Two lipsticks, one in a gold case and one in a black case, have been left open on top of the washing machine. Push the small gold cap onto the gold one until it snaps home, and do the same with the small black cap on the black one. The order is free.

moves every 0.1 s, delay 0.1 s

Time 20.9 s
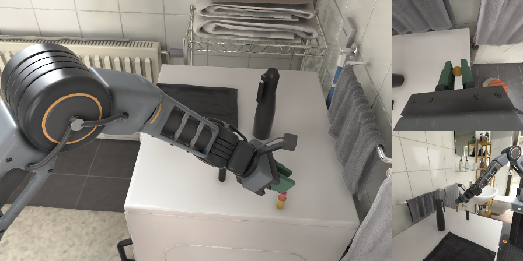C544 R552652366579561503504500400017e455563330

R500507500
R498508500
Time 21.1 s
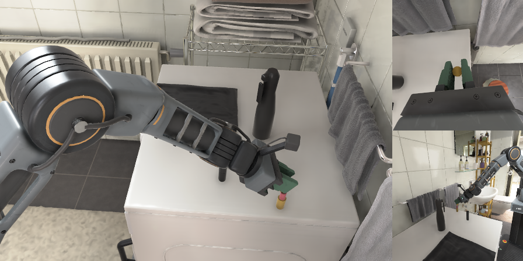C544 R553653366579561503504500400017e456564330

R497508500
R497507500
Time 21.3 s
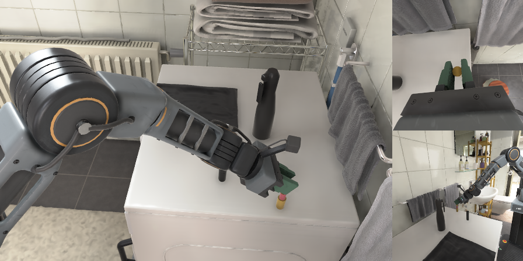C544 R553654366579561503504500400017e456565331

R498505499
R498503499
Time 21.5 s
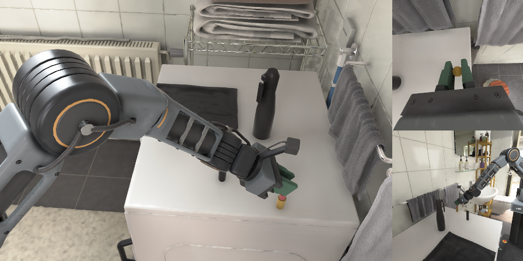C544 R553655366579561503504500400017e457566331

hold
hold
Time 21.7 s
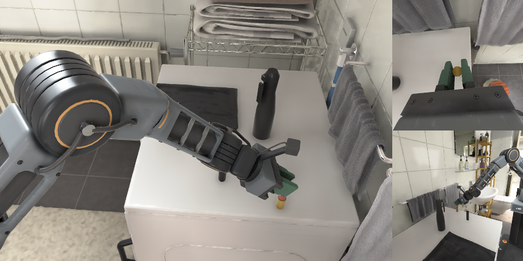C544 R554656366579561503504500400017e457566331

R497506500
R497509500
